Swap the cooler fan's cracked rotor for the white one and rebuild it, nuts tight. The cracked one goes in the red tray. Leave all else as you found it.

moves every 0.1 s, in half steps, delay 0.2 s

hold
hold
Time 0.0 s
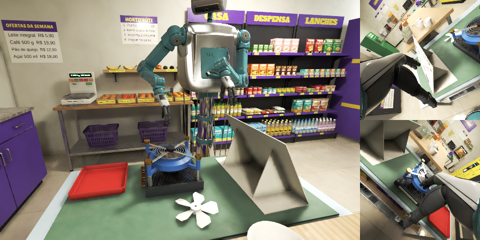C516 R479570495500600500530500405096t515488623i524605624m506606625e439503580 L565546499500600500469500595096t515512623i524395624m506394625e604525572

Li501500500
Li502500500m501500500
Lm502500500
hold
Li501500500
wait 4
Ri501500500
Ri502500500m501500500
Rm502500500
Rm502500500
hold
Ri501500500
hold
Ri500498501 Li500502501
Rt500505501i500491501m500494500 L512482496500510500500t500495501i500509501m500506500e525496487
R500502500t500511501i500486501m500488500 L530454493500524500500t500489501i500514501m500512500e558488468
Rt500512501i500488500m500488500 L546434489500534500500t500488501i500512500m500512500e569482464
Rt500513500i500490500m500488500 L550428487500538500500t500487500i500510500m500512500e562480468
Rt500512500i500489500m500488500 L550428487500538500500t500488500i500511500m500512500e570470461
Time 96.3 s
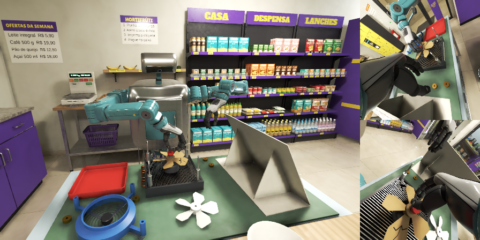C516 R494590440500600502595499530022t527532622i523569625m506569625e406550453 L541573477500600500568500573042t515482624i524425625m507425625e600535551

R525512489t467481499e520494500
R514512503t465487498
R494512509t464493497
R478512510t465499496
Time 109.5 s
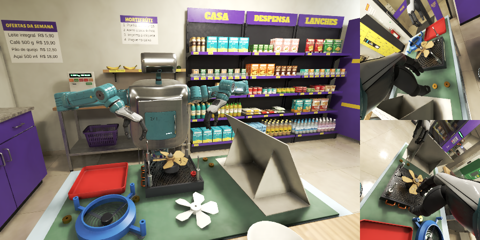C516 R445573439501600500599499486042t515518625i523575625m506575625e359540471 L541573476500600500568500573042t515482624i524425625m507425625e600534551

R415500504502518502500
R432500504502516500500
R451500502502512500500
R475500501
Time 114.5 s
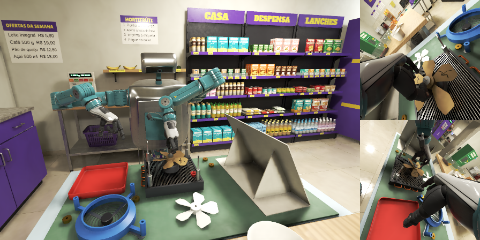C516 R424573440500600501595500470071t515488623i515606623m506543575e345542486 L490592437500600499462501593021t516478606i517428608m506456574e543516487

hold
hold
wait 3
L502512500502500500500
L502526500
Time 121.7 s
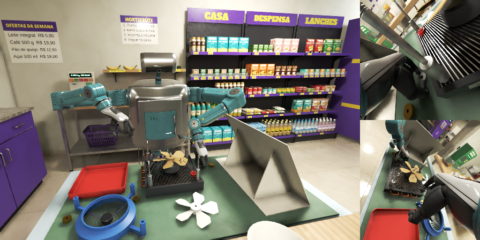C516 R440574439500600501595500467035t516511615i515580611m506543575e354541475 L527624460500600501463499593014t518474607i518435608m506455563e580542503

R580498497498504500500t499504501i500494498m500500499 L498418502500534500500t499506500i499493499m500502507e527440545
R581500495t500501498i500499498 L500418500500538500500m500501507e529444553
R583502493500504500500t500503500i501497499 L502420498500538500500m500500506e527450555
R583500495t500499497i500502499 L500418498500538500500
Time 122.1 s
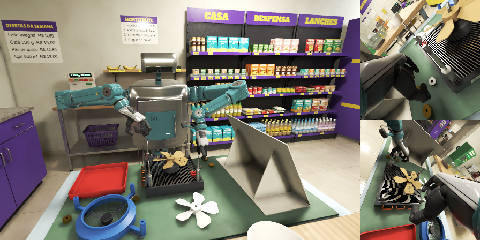C516 R458573438500600500594500465028t516516610i516576608m506543574e368537465 L527607460500600500485500599024t517481607i517426607m506457570e585530512

R581502495498504500500m500500501 L500420498502538500500
R581504495t500499498 L500420498502538500500
R580506497498504498500 L502420500500538502500m500500501
R570518497 L507426508500538502500
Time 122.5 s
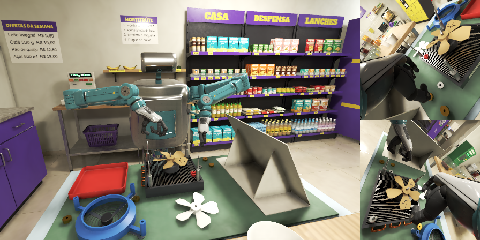C516 R476573437499600500593501463030t516515607i516578607m506543574e383535458 L527589460500600501513499599025t517481607i517426607m506457574e589521523

R554532495500504500500 L514438513500538500500
R535550497 L523454525500538500500
R521564498498502500500e511524494 L533468538500538500500
R508566500498502500500 L543484548500538500500e527538567
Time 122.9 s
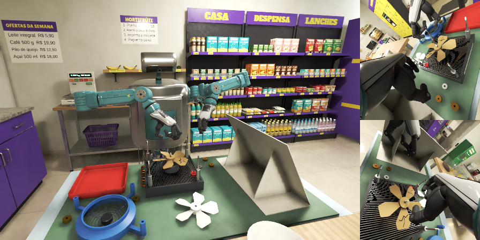C516 R488580436499600500592501460030t516516607i516578607m506543575e395538455 L530576463500600500540500591025t517481607i517426607m506457574e594521534

R502560500500502500500 L548496553500538498500e524542569
R500548502500502498500 L544500550500532498500e518538561
R500536502 L534502540502526498500e513532546
R498520500500502500500 L520504523502516500500
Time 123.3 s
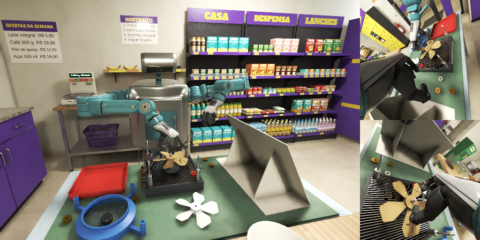C516 R490593437500600500591500459030t516516607i516578607m506543575e395543454 L539573473500600499563501578025t517481607i517426607m506457574e599529548

hold
hold
R500500500 L500500500
hold
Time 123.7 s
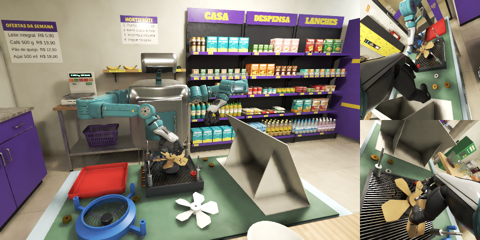C516 R489595437500600500591500458030t516516607i516578607m506543575e395545454 L541573476499600500568501573025t517481607i517426607m506457574e599532552

hold
hold
R500512500500508500500
R502524498500516500500
R502528500500518500500
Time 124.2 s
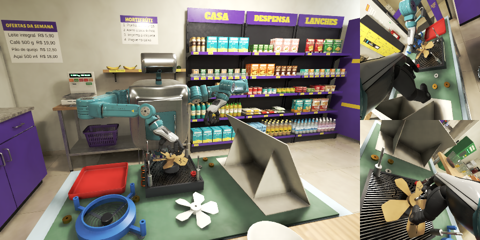C516 R489596436500600500590500456030t516516607i516578607m506543575e395545454 L541573476499600500568500573025t517481607i517426607m506457574e599532551

R502524500500516500500
R500514500
hold
hold
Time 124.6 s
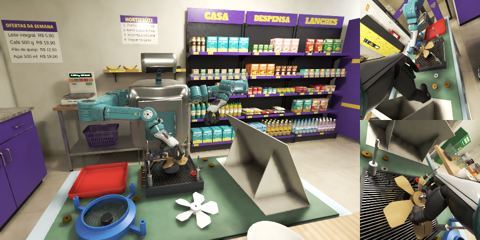C516 R490600436500600500585500447030t516516607i516578607m506543575e396547454 L541573476499600500568500573025t517481607i517426607m506457574e599532551

Rt500502499i500497500
Rt501505499i501495500
Rt501505500
Rt501500500i500495500
Rt500499500i500495500
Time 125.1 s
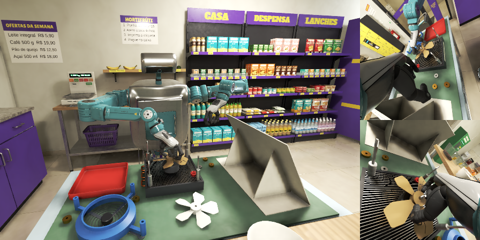C516 R490601436500600500585500447025t516518606i517574607m506543575e396547454 L541573476499600500568500573025t517481607i517426607m506457574e599532551

Ri500495500
Ri500495500
R500502500i500500501
Rt501505499i501496498m500500498
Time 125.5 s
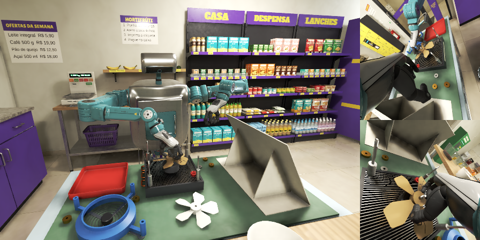C516 R490600436500600500585500447023t516518606i517569607m506543575e396547454 L541573476499600500568500573025t517481607i517426607m506457574e599532551

Rt501510498i501492496m500500497
Rt501513497i502488495m500500497
Rm500500497
Rt501513496i502486495m500500497
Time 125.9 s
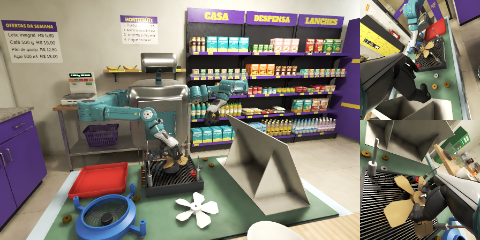C516 R490600436500600500585500447021t516520607i517569607m506543572e396547454 L541573476499600500568500573025t517481607i517426607m506457574e599532551

Rm500500497
Rm500500497
R502504498498500500500
Rm500500497
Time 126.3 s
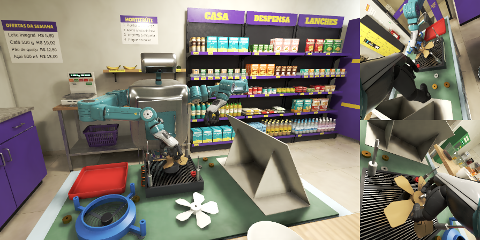C516 R490600436500600500585500447021t516520607i517569608m506543568e396547454 L541573476499600500568500573025t517481607i517426607m506457574e599532551

hold
R502502498m500500497
R502482498
R502456498
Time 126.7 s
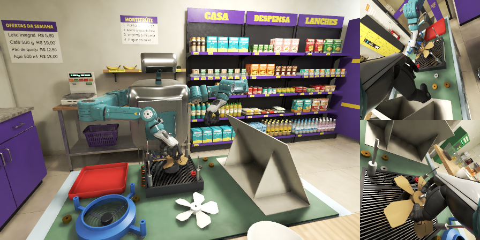C516 R490600436500600500585500447021t516520607i517569608m506543565e396547454 L541573476499600500568500573025t517481607i517426607m506457574e599532551

R502424498t501513495m500501499
R500410500500502498500e497448503
R490420498500504498500
R474442497500506500500
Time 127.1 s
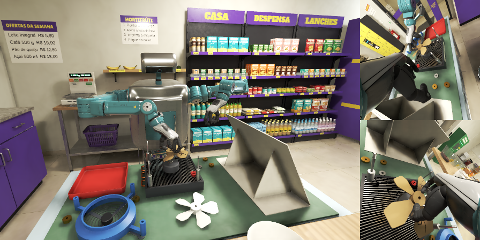C516 R490587436500600500584500446021t516521607i517569608m506544563e396540454 L541573476499600500568500573025t517481607i517426607m506457574e599532551

R448468495500506500500
R422488491500506500500
R406496490500506500500
R400498491500506500500
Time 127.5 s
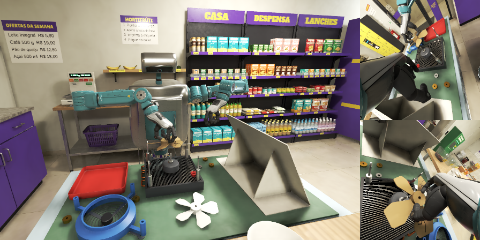C516 R479579435500600499582499442021t516521607i517569608m506544563e386537457 L542573476499600500568500573025t517481607i517426607m506457574e599532551

R396500490502506500500e414502541
R396502490502506502500e414502547
R396500490500506502500e419506552
R396500490500506500500e424508557
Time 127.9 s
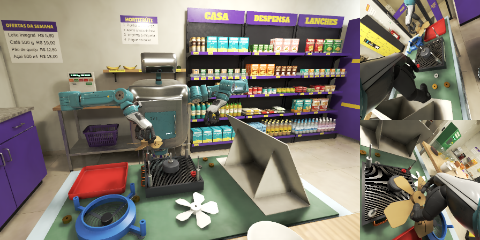C516 R457579433500600499579499439021t516521607i517569608m506544563e367538465 L541573476499600500568500573025t517481607i517426607m506457574e599532551

R396500490502508500500
R396502490502508500500
R396504490500506502500
R400510491500506502500
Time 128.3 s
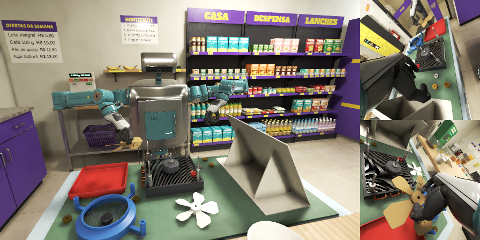C516 R435579431501600500576499435020t517521607i517569608m506544563e351540478 L541573476499600500568500573025t517481607i517426607m506457574e599532551

R410532491502508500500
R424556492502508500500
R450580495500508502500
R474594497500508502500
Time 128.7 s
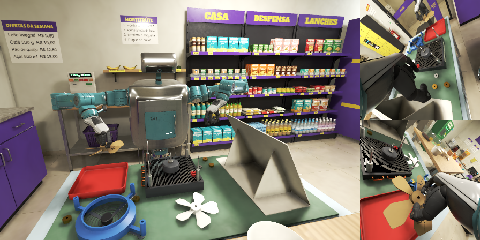C516 R415586429501600500572500431020t517521607i517569608m506544563e342544491 L541573476499600500568500573025t517481607i517426607m506457574e599532551

R490598498500508500500
R498592500500506500500
R500574502500504500500
R500554500
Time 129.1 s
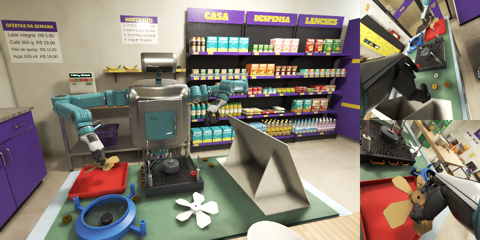C516 R412606428500600500568500427020t517521607i517569608m506544563e341548493 L541573476499600500568500573025t517481607i517426607m506457574e599532551

R500528500500502500500
hold
hold
hold
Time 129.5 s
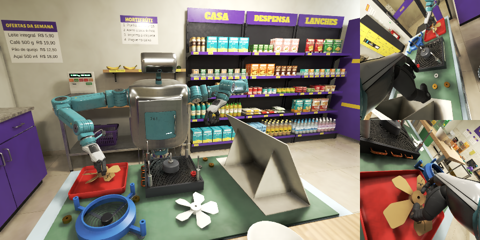C516 R412613428500600500567500426020t517521607i517569608m506544563e342550492 L541573476499600500568500573025t517481607i517426607m506457574e599532551

R500520500e503500495
R500540500498500500500e506504491
R500542500
R500534500
R500520500
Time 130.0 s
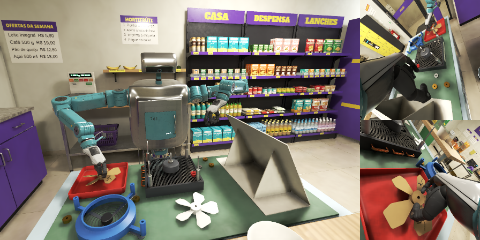C516 R412619428500600500567500426020t517521607i517569608m506544563e342551491 L541573476499600500568500573025t517481607i517426607m506457574e599532551

hold
hold
R500508502t500508498i502489495
R500510502t500503500i501496499
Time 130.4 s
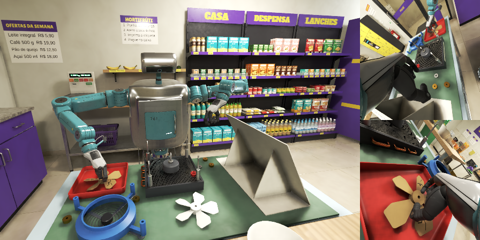C516 R412621428500600499567499426020t517522606i517570609m506544563e343551491 L541573476499600500568500573025t517481607i517426607m506457574e599532551

Rt500499500i500501500
R500504500t500498500
R500486502t500497500i500501500 L500500500
R500468502t500497501i500502500
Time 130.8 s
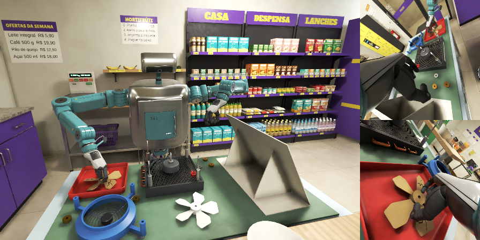C516 R412622428500600499567499426021t516521606i517571609m506544563e343552490 L542573476499600500568500573025t517481607i517426607m506457574e599532551

R500456500t499495502i499507500m500500502
R500458500t499494503i499508500m500499506
R500472500t500497501m500500506
Rt500499500m500500506
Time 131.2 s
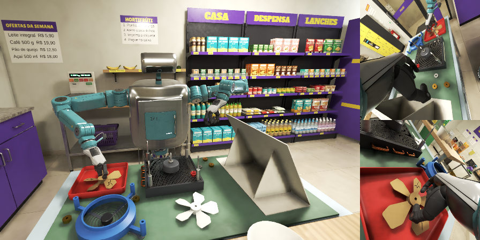C516 R412615428500600499567499426028t516516608i516576609m506544564e342550492 L541573476499600500568500573025t517481607i517426607m506457574e599532552

Rm500500505
Rm500500504
hold
Rt500498504i499503505m500500501
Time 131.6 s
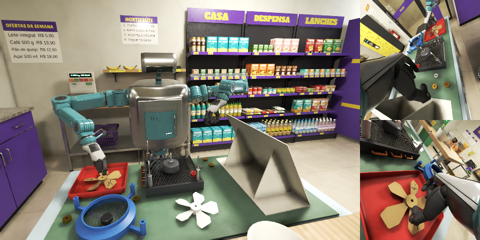C516 R412613428500600499567499426032t516514608i516580609m506544572e341549492 L541573476499600500568500573025t517481607i517426607m506457574e599532552

Rt503492512i499511513
Rt501483514i499519514
Rt500478510i501517509
Rt498483503i501512501
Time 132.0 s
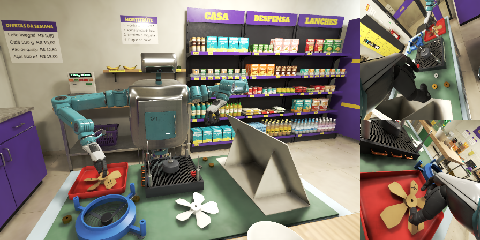C516 R412613428500600499567499426048t518505620i514593622m506544574e341549492 L541573476499600500568500573025t517481607i517426607m506457574e599532552

Rt499492500
Rt499497499
hold
hold
